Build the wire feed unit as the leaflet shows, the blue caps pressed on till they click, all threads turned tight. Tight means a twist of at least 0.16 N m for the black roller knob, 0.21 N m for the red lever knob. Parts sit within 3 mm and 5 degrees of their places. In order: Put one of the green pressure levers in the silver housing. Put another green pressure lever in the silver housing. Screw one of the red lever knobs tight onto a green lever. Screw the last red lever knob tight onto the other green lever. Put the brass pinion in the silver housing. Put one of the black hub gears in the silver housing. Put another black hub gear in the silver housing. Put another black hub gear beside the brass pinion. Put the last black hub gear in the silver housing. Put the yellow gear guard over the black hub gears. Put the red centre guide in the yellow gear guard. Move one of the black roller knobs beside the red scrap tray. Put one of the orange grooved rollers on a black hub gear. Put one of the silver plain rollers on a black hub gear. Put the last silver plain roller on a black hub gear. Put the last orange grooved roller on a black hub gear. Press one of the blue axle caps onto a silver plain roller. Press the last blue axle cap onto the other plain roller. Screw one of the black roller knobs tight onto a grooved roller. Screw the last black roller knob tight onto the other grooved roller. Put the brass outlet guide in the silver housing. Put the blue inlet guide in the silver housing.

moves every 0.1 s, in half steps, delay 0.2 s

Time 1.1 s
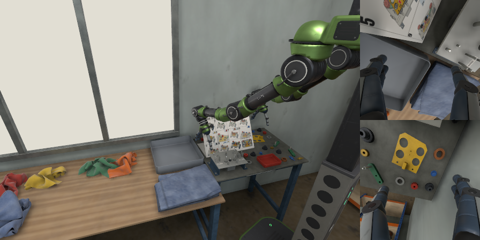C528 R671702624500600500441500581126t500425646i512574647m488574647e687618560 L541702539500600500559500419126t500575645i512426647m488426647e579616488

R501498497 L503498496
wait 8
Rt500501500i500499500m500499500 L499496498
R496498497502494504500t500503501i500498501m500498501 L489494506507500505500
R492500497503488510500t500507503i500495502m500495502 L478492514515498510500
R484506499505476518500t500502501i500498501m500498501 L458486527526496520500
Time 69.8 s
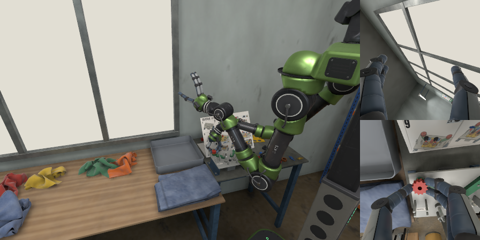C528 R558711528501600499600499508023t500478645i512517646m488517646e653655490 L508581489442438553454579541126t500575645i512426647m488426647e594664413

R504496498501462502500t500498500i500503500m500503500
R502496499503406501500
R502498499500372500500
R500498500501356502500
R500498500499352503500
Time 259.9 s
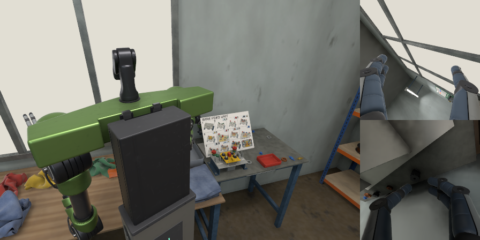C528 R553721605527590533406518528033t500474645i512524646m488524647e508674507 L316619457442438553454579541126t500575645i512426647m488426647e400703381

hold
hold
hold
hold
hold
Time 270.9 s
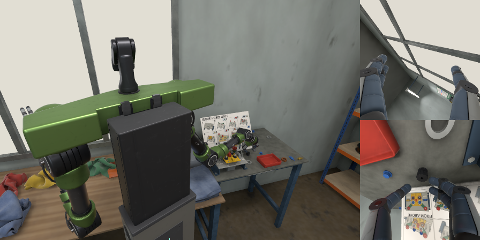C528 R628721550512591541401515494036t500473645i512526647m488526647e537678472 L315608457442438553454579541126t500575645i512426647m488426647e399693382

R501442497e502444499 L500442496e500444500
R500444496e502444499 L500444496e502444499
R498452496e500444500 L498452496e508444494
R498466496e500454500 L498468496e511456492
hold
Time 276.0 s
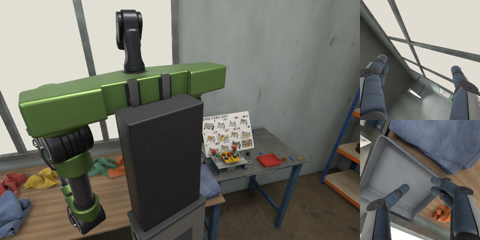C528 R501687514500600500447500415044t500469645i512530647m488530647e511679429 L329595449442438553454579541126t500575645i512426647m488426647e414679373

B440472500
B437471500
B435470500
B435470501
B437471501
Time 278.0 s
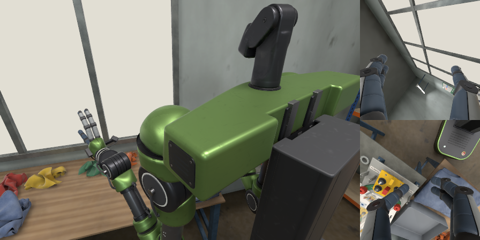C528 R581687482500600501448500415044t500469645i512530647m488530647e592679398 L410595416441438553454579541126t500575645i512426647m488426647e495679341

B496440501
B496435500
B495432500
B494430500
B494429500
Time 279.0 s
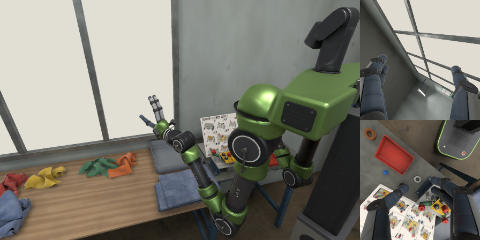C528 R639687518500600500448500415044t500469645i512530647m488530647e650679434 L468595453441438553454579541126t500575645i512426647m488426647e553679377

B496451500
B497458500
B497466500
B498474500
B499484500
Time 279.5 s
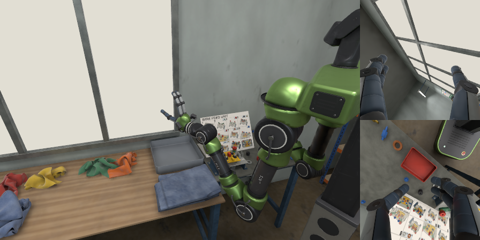C528 R660687531499600500448500415044t500469645i512530647m488530647e670679447 L489595465441438552454579541126t500575645i512426647m488426647e574679389

hold
hold
hold
hold
hold
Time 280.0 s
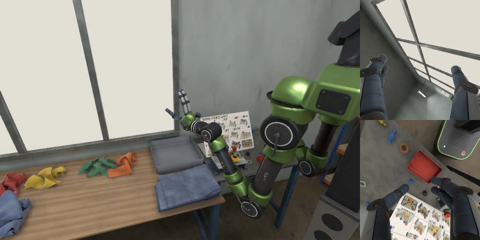C528 R663687533500600500448500415044t500469645i512530647m488530647e674679449 L491596467441438552454579541126t500575645i512426647m488426647e577679392

hold
hold
hold
hold
hold
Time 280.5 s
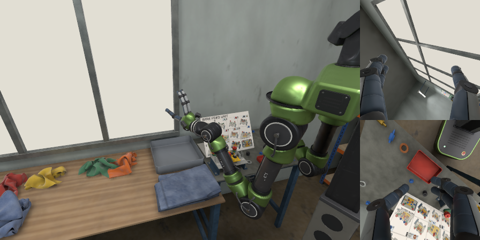C528 R663687533500600500448500415044t500469645i512530647m488530647e674679449 L492595467441438553454579541126t500575645i512426647m488426647e577679392

hold
hold
hold
hold
R518518500500498500500
R539540502498494501500
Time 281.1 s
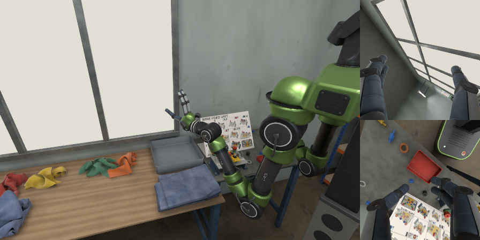C528 R663687533500600500448500415044t500469645i512530647m488530647e674679449 L492595467441438552454579541126t500575645i512426647m488426647e577679392

R573574505498490501500
R597600508496486502500
R611618509496486502500i500499500
R613622509496486502500
R594610507498488501500
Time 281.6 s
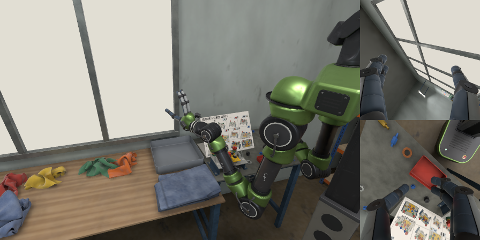C528 R674699534499600498453498412045t500469645i512530647m488530647e674679441 L492595467441438552454579541126t500575645i512426647m488426647e577679392

R572594503500490500500
R544570502
R524550499
R511528499
R504514498
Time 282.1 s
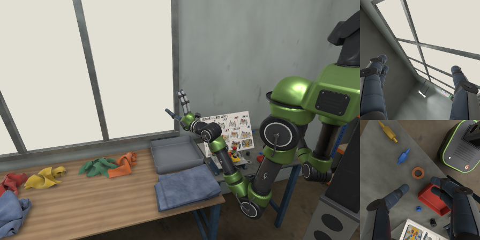C528 R689718535498600497459496409044t500469645i512529647m488530647e671678437 L492595467441438553454579541126t500575645i512426647m488426647e577679392

hold
hold
hold
hold
hold
hold
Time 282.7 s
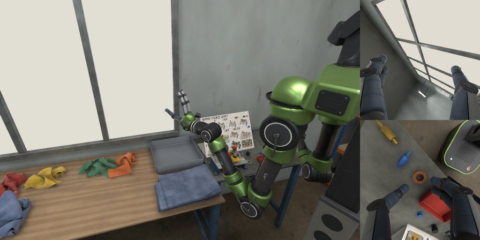C528 R690721535499600497459497409044t500469645i512529647m488530647e671678437 L492595467441438552454579541126t500575645i512426647m488426647e577679392

hold
hold
R504498498
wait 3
R499524498
R499550498
R499568498
R499568498
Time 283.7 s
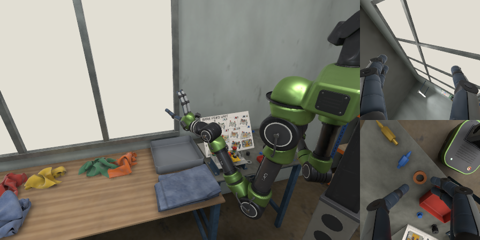C528 R690724535499600497459497409044t500469645i512529647m488530647e671678436 L492595467441438552454579541126t500575645i512426647m488426647e577679392

R502554499
R501538497t500504500i500496500m500495500
R502520499500500500500t500505500i500495500m500494500
Rt500505500i500495500m500494500
Rt500505500i500495500m500494500
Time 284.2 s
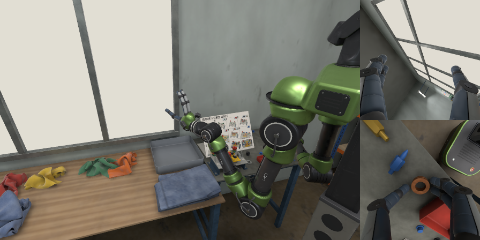C528 R690734535499600497459497409039t500471645i512527647m488527647e671678436 L492595467441438552454579541126t500575645i512426647m488426647e577679392

Rt500505500i500495500
Rt500501500i500499500m500499500
Rt500504499i500497499m500496499
Rt500508498i500494498m500493498
Rt500511497i500492498m500491497
R500504496t500511497i500493498
Rt500511497i500493498
R500502496
R500498496
R498484496
R494462497
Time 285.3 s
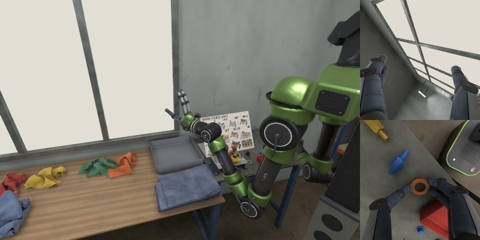C528 R690734535499600497459497409031t500474645i512522646m488522647e671678436 L492595467441438552454579541126t500575645i512426647m488426647e577679392

R475434495500498500500
R442410492500496500500
R407398486500494500500
R380396482500492500500
R365402478498490501500
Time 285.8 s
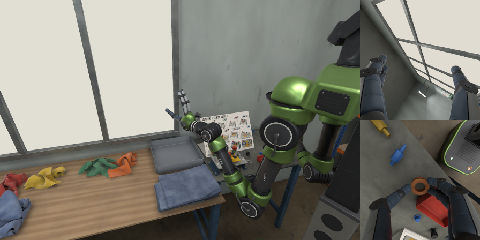C528 R683722535499600497461497408031t500474645i512522646m488522647e672678435 L492595467441438552454579541126t500575645i512426647m488426647e577679392

R357406478498490501500
R353410478498490501500
R349414475499492503500
R345422471499490503500
R343432467499490503500
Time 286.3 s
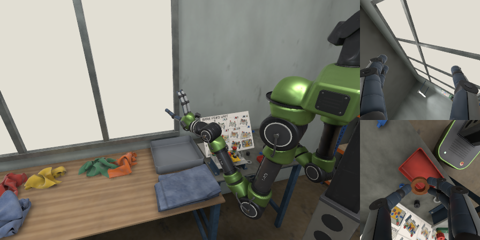C528 R655703532500600497467497406031t500474645i512522646m488522647e677679441 L492595467441438552454579541126t500575645i512426647m488426647e577679392

R338446463498490501500
R335458458498490501500
R333476452498490501500
R333492448499488503500
R333510445499488503500
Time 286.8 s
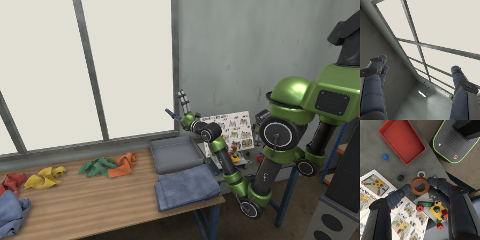C528 R623693526500600497473497404031t500474645i512522646m488522647e669679455 L492595467441438552454579541126t500575645i512426647m488426647e577679392

R337524443499488503500
R343532442498488501500
R349536441498488501500
R368538450
R395542460499492503500
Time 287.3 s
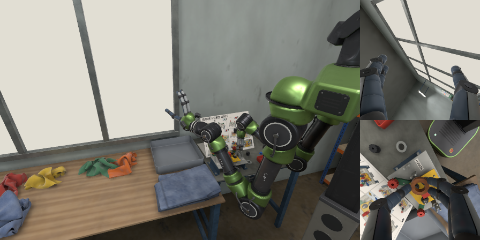C528 R591697516500600497481497402031t500474645i512522646m488522647e655677461 L492595467441438552454579541126t500575645i512426647m488426647e577679392

R429540472
R462538484
R485528492
hold
hold
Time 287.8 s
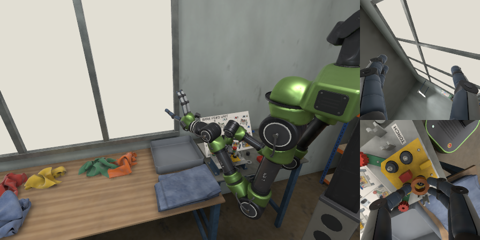C528 R576705511500600496485496401031t500474645i512522646m488522647e649675462 L492595467441438552454579541126t500575645i512426647m488426647e577679392

R502502499
hold
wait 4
R503500496
hold
R503502496
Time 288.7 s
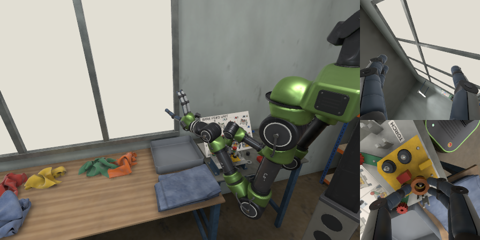C528 R576706511499600496485496401031t500474645i512522646m488522647e649676462 L492595467441438552454579541126t500575645i512426647m488426647e577679392

R504504498
R502508499
R502512499
R502512499
R502514499
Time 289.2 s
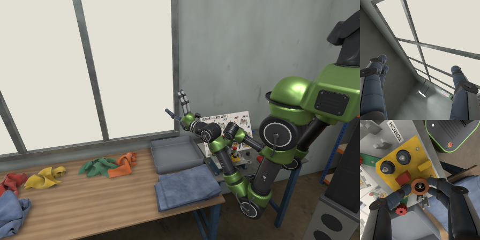C528 R576708510500600496485496401031t500474645i512522646m488522647e649676461 L492595467441438552454579541126t500575645i512426647m488426647e577679392

R502514499
R502512499
hold
hold
hold
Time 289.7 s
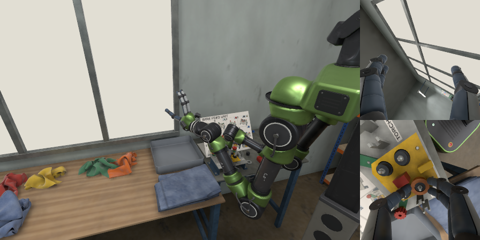C528 R576710510499600496485496401031t500474645i512522646m488522647e650676461 L492595467441438552454579541126t500575645i512426647m488426647e577679392

Rt500505499i500496499m500495499
R502502499500502500500t500499500i500499500m500499500
Rt500498500i500501500m500502500
R502498499500500500500t500497500i500503500m500503500
R502478499t500496500i500504500m500504500
R508452503500500500500t500496500i500505500
R535422511500512500500t500496500
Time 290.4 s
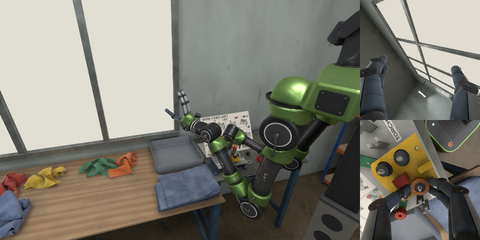C528 R576710510500600496484496401035t500473645i512524646m488525647e650676461 L492595467441438552454579541126t500575645i512426647m488426647e577679392

R570406522500524500500t500499500i500503500m500503499
R613420535500540500500i500502500
R643444545500550500500t500501501m500502500
R660470556501554502500i500501500
R664488563504556503500
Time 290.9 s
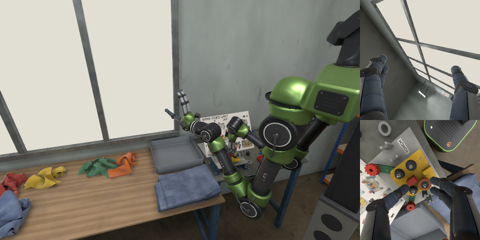C528 R587696514498600497471496404043t500469645i512529646m488529646e653677462 L492595467441438552454579541126t500575645i512426647m488426647e577679392

R659508575504558503500
R649524587502562499500
R636544600498564496500
R624558611495564496500
R610574619497562495500
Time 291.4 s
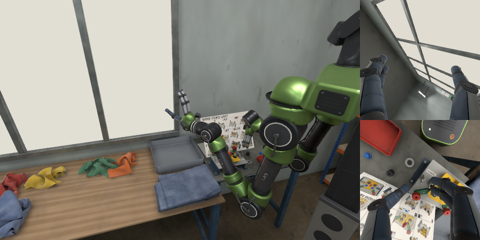C528 R618695527495600499437496423043t500470646i512529646m488529647e664678460 L492595467441438553454579541126t500575645i512426647m488426647e577679392

R598582622498558496500
R588586621501552497500
R579584617502548499500
R566572601502540499500
R553558580502532499500
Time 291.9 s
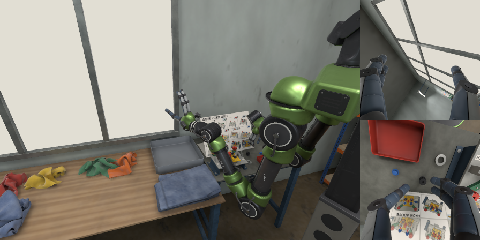C528 R639710550497600497412496453043t500470646i512529646m488529647e663677471 L492595467441438553454579541126t500575645i512426647m488426647e577679392

R539542557502524499500
R526528536502516499500
R515514519
R506506508502504499500
hold
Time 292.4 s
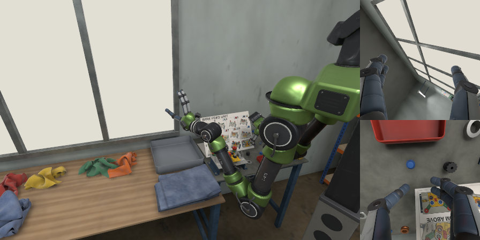C528 R648720563496600498404496471043t500470646i512529646m488529647e663674479 L492595467441438553454579541126t500575645i512426647m488426647e577679392

hold
hold
B501497500
B502489500
B504476500
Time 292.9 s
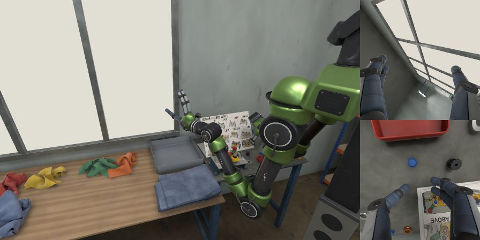C528 R648721564497600499404497472043t500470646i512529646m488529647e663674480 L492595467441438552454579541126t500575645i512426647m488426647e577679392

B506463500
R510504506 B509452500
B510444499
B511438499
B512435499
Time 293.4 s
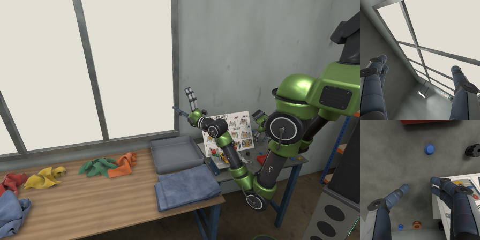C528 R662721579497600499404497472043t500470646i512529646m488529647e677674494 L506595482441438553454579541126t500575645i512426647m488426647e591679407

B512436500
B511439500
B510444500
B508452500
B506463500
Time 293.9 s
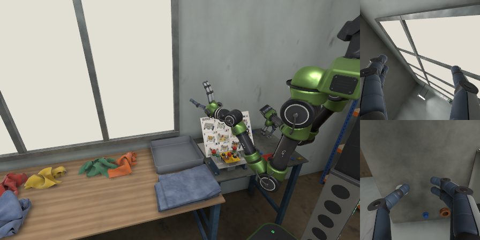C528 R686721603497600499404496472043t500470646i512529646m488529647e699674518 L529595506441438553454579541126t500575645i512426647m488426647e614679430

B505475499
B503488499
hold
hold
hold
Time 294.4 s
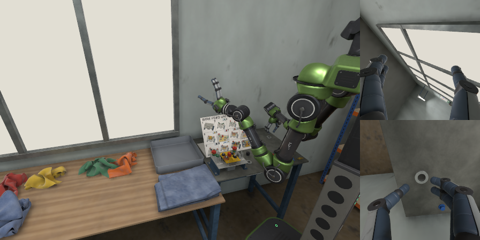C528 R694721611497600498404496473043t500470646i512529646m488529647e708674526 L537595515441438553454579541126t500575645i512426647m488426647e622679439

hold
hold
hold
hold
hold
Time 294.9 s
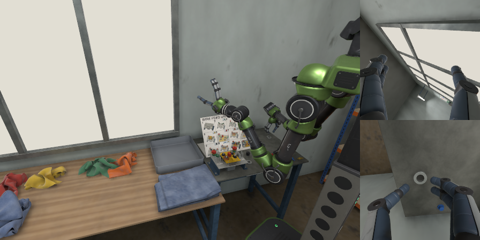C528 R694721611497600499404496473043t500470646i512529646m488529647e707674526 L537595515442438553454579541126t500575645i512426647m488426647e622679439

hold
hold
hold
hold
hold
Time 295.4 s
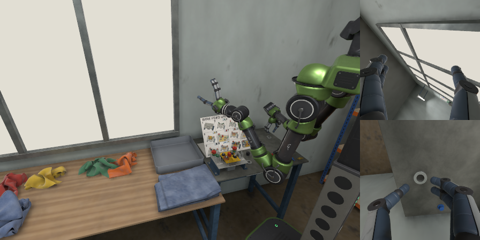C528 R693721611497600499404497473043t500470646i512529646m488529647e707674526 L537595514441438553454579541126t500575645i512426647m488426647e622679439

hold
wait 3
R497514499
R495532498
R495550498
R496558497
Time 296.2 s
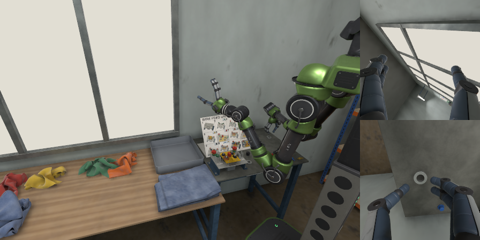C528 R693723611497600499404497473043t500470646i512529646m488529647e707674526 L537595514441438553454579541126t500575645i512426647m488426647e622679439

R499554498
R501544497
R502532499
R502522499t500504500i500496500m500496500
R502512499t500505500i500495500m500495500
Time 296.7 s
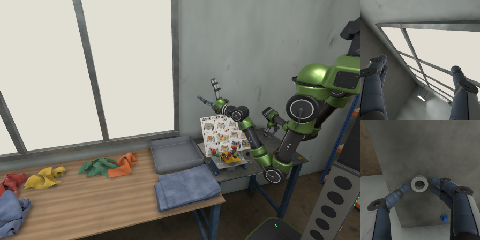C528 R693733611497600499404497473043t500470646i512529646m488529647e707674526 L537595514441438553454579541126t500575645i512426647m488426647e622679439

Rt500505500m500495500
Rt500505500i500495500m500495500
Rt500505500i500495500m500495500
Rt500503499i500499499m500498499
Rt500507498i500496499m500496499
